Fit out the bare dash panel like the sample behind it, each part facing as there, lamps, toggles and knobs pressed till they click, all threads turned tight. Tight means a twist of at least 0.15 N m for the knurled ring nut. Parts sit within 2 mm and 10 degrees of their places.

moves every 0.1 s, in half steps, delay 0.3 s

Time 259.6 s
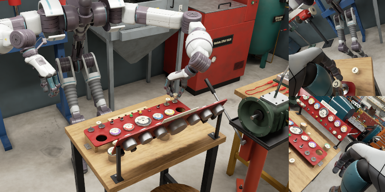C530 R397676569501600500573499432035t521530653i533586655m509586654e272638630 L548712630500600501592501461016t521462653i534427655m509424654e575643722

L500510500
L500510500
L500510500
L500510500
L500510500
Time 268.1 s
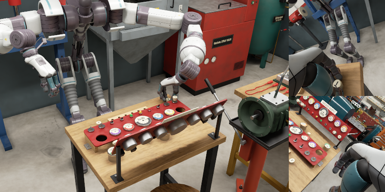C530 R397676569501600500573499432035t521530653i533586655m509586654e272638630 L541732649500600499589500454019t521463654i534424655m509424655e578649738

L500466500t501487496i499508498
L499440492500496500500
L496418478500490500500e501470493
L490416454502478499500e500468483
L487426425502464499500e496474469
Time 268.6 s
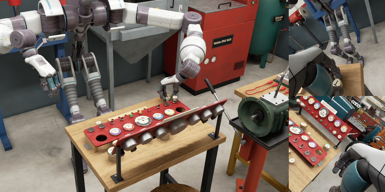C530 R397676568501600500573499432035t521530653i533586655m509586654e272638630 L542729649500600499589500454016t522460653i534423655m509424654e578649738

L485452409500456500500e494486457
L486476405500454500500e492494454
L487496419500458500500e493502460
L491506439498468501500e495504476
L495512465498482501500
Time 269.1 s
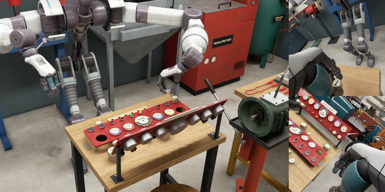C530 R397676569501600500573499432035t521530653i533586655m509586654e272638630 L538710633500600500598500480016t522460653i534424655m509424654e577642730

L499510486497492499500
hold
hold
L501500502498500501500
hold
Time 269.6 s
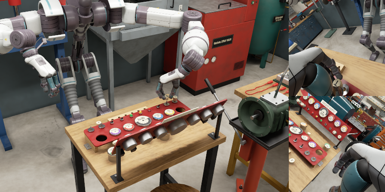C530 R397676568501600500573499432035t521530653i533586655m509586654e272638630 L537711622501600500600499500016t521460653i534424655m509424654e576643726

hold
L502502499501500502500
L502506499503498503500
L502508499503498503500
L500510500
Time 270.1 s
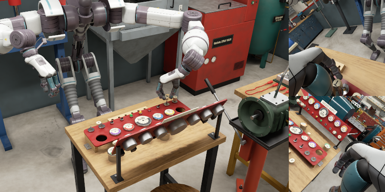C530 R397676569501600500573499432035t521530653i533586655m509586654e272638630 L537711622500600499600500500016t521460653i534424655m509424654e576643726

L500510500
L500510500
L500510500
L500510500
L500510500
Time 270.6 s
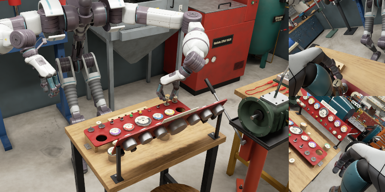C530 R397676569501600500573499432035t521530653i533586655m509586654e272638630 L537713622499600501600501501016t521460653i534424655m509424654e576645726

L500508500
L500508500
hold
hold
hold
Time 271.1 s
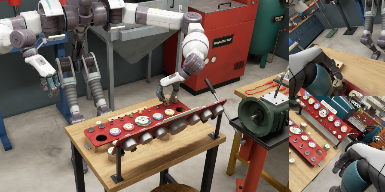C530 R397676568501600500573499432035t521530653i533586655m509586654e272638630 L537715622499600501600501501016t521460653i534424655m509424654e576646726

Lt501493498i499504498m500503499
Lt500499500i500501500m500501500
Lt500501500i500499500m500499500
Li500499500
Li500499500m500499500
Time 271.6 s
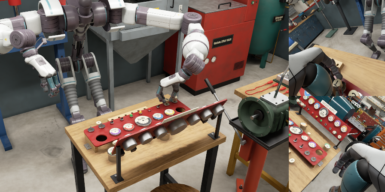C530 R397676569501600500573499432035t521530653i533586655m509586654e272638630 L537716622499600501600501501016t521461653i534424655m509424654e576646726

Lt500501500i500499500m500498500
Lt500505500i500495500m500495500
Lt500506500i499493500m500494500
Lt500504500i499496500m500496500
Lt500501500m500499500
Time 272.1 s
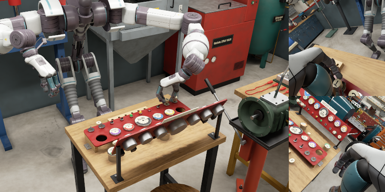C530 R397676569501600500573499432035t521530653i533586655m509586654e272638630 L537716622499600501600501501021t521463653i535421655m509421654e576646726

hold
Li500501500
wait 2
L500490500
L500482500
L498476501
L496478500e501486502
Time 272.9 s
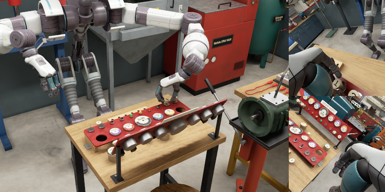C530 R397676568501600500573499432035t521530653i533586655m509586654e272638630 L537715622499600501600501501030t521468653i534417655m509417654e576646726

L487482501499500503500e501488502
L477488501
L470496501499500503500
L472500500497500503500
L481504501
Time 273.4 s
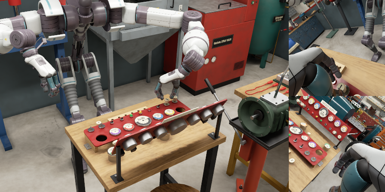C530 R397676569501600500573499432035t521530653i533586655m509586654e272638630 L535710622498600500600502501030t521468653i534417655m509417654e576643726

L492508501
L498512501
L500514500
L500520500
L500528500
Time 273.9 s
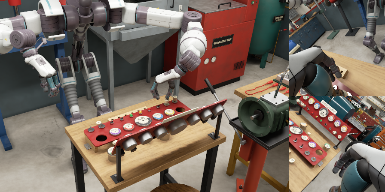C530 R397676569501600500573499432035t521530653i533586655m509586654e272638630 L530711622496600499600504501030t521467653i534417655m509417654e576644726

L500534500
L500538500
L500538500
L500536500
L502526499t499500501e500506500
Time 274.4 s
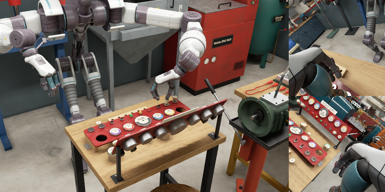C530 R397675569501600499573499432035t521530653i533586655m509586654e272638630 L530712622498600499600502501030t522467653i534417655m509417654e576645726

L502512499
L499498498
L500488500t499501501
L500486500
hold
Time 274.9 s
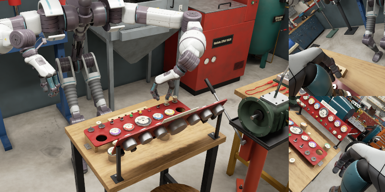C530 R397676569501600500573499432035t521530653i533586655m509586654e272638630 L530712622498600499600502501029t522467653i534417655m509417654e576644726

hold
Lt500500499
R504502499500502500500 L503498501
R523508497500508500500 L510484509500498500500
R543516496500514500500 L522468522500494500500
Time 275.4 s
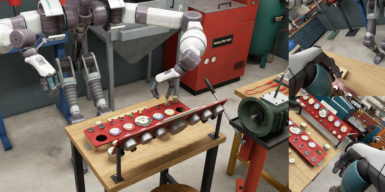C530 R397675569501600500573499432035t521530653i533586655m509586654e272638630 L530710622496600499600504501030t521467654i534417655m509417654e576644727

R571526493501520502500e555504439 L539456538500490500500e511478554
R591532491501526502500e575506425 L554452554502486499500e513474570
R604536491498530501500e591510416 L566450562501482497500e512476588
R606538490498532501500e602514416 L568452568501480497500e509482591
R606540490498534501500e612516419 L569450569500480500500e505484593
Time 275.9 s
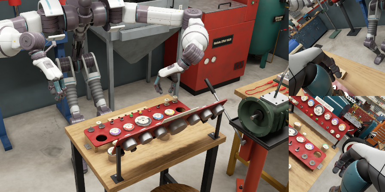C530 R410680567500600500563500423035t521530653i533586655m509586654e282639618 L538701629497600499600503507030t521467653i534417655m509417654e578640737

R608540489498534501500e618518423 L567454570502482499500e501488588
R608540489498532501500e625520431 L565458565501482497500e500490580
R608542489498532501500e628522438 L559464556501484497500e497492568
R606542490498532501500e629520446 L546472544502488499500
R606542490498532501500 L532482530502492499500
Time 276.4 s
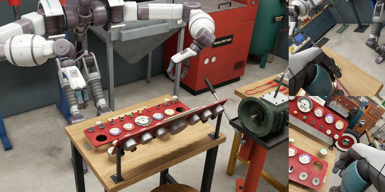C530 R434689564500600500541500409035t521530653i533586655m509586654e304642602 L553690645499600499597502523030t521467653i534417655m509417654e579637756

R605542488498532501500 L517492515
R607544487498534501500 L507496506500498500500
R605544488498534501500e641524480
R606546490498532501500e636522489
R604544491497530499500e635524498
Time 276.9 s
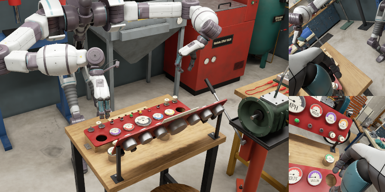C530 R461699561500600500514500401035t521530653i533586655m509586654e338648588 L562685654500600499595501531030t521468653i534417655m509417654e579636768

R604548491498532501500e634528507
R601548490498532501500e635528515
R600552490498530501500e629528522
R591552491497528499500e621530527 L500502500
R581550491497524499500e607528530
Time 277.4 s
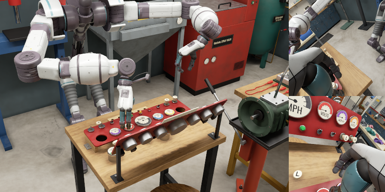C530 R490712558500600501482501402035t521530653i533586655m509586654e380656587 L562685654500600499595501531030t521468653i534417655m509417654e579635768

R558544494497518499500e578524527
R535540497500510500500e549520519
R514524499499506498500
hold
hold
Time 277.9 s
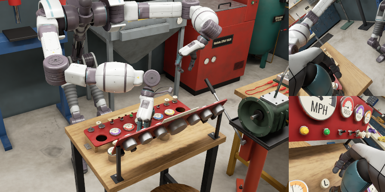C530 R508723556499600500464500407035t521530653i533586655m509586654e401662592 L563685654500600499595501531030t521468653i534417655m509417654e579636768

hold
hold
hold
R506510500500498500500
R513520499
R513526501499498503500
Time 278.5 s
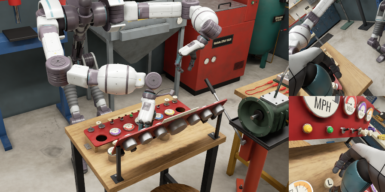C530 R509725556500600500463500407035t521530653i533586655m509586654e404663594 L562685654500600499595501531030t521468653i534417655m509417654e579636768

R510526503
R504522500
R502516499
hold
hold
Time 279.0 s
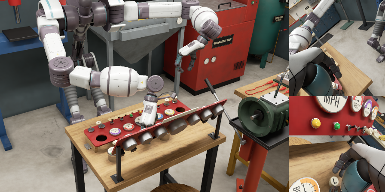C530 R511731556499600500464499407035t521530653i533586655m509586654e407666595 L562685654500600499595501531030t521468653i534417655m509417654e579636768

R500500500
hold
Rt500502500i500497500m500499500
Rt500506500i500494500m500496500
Ri500494500
Rt500505500i500494500m500496500
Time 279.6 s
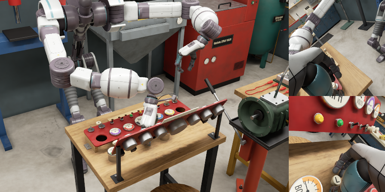C530 R511732556499600500464499407035t521530653i533586655m509586654e407667596 L562685654500600499595501531030t521468653i534417655m509417654e579636768

Rt500504500i500494500m500496500
Rt500504500i500494499m500496500
Rt500499500i500498499m500496500
Rm500496500
Rm500496501
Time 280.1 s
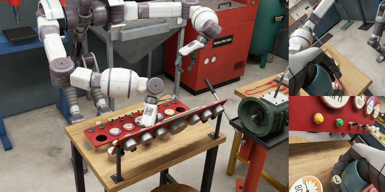C530 R511732556499600500464499407020t521537654i534577655m509579654e407667596 L562685654500600499595501531030t521468653i534417655m509417654e579636768

Rt500501500m500495500
Rt500504499m500500499
Rt501509498i499497499m500499498
Rt501513497i499495499m500497498
Rt501511497m500495498
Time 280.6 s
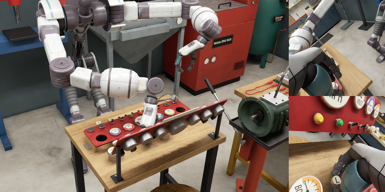C530 R511732556499600500464499407020t521535654i534576654m509574655e407667596 L562685654500600499595501531030t521468653i534417655m509417654e579636768

R500496500t501509498
R500480500
R498458501e493476492
R484436504499498498500e476464484
R462426509500496500500e452460476
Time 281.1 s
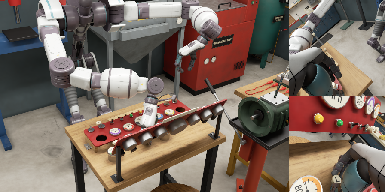C530 R511732556499600500464499407017t521538653i534576655m509576654e407667596 L562685654500600499595501531030t521468653i534417655m509417654e579636768

R436432513502492499500t501510497
R417446518502488499500t501511497i499494498m500495498
R403464522503488501500t501513497i499493498m499494498
R399472523503488501500e392486478
R397480524503488501500e390486484
